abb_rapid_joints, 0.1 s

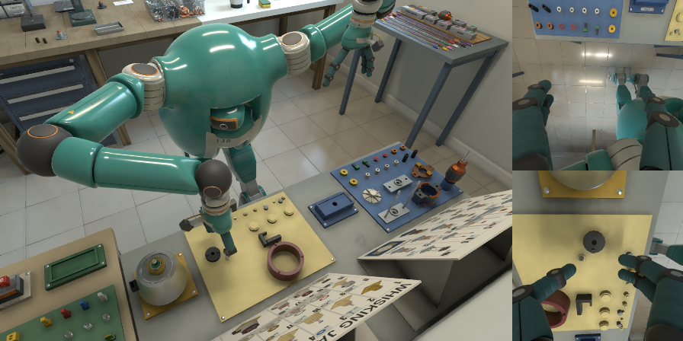R joints 113 72 -85 113 -81 81 61, 465 -191 54, -4 -1 -100, -100 -7 4, 58, tips 0 -39 138, 12 36 138, -12 36 138. L joints 110 116 -38 135 -43 108 -31, 259 314 274, 0 0 -100, 0 -100 0, 126, tips 0 75 145, 12 -74 147, -12 -74 147. Torso joints 390. Base. Camera 849 -295 709, -61 32 -72, 46 89 1
T_ROB_R: MoveAbsJ [113.1,71.7,-85.4,113.0,-81.2,80.5,61.3], vmax, fine, tool0;
T_ROB_R: g_MoveTo 57.5;
T_ROB_R: Set_thumb [0.0,-38.6,137.7];
T_ROB_R: Set_index [11.5,35.8,137.8];
T_ROB_R: Set_middle [-11.5,36.2,137.9];
T_ROB_L: MoveAbsJ [110.4,115.9,-38.4,134.7,-42.6,108.1,-31.4], vmax, fine, tool0;
T_ROB_L: g_MoveTo 126.1;
T_ROB_L: Set_thumb [0.0,75.1,145.4];
T_ROB_L: Set_index [11.5,-74.0,146.6];
T_ROB_L: Set_middle [-11.5,-74.0,146.6];
Set_torso [389.5];
Set_base [0.0,0.0,0.0];

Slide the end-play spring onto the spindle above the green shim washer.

T_ROB_R: MoveAbsJ [113.8,69.4,-87.6,110.2,-82.7,78.4,74.3], vmax, fine, tool0;
T_ROB_R: g_MoveTo 39.6;
T_ROB_R: Set_thumb [0.0,-29.6,129.5];
T_ROB_R: Set_index [11.5,25.8,130.8];
T_ROB_R: Set_middle [-11.5,25.2,130.9];
T_ROB_L: MoveAbsJ [110.3,116.0,-38.5,134.8,-42.7,107.9,-31.5], vmax, fine, tool0;
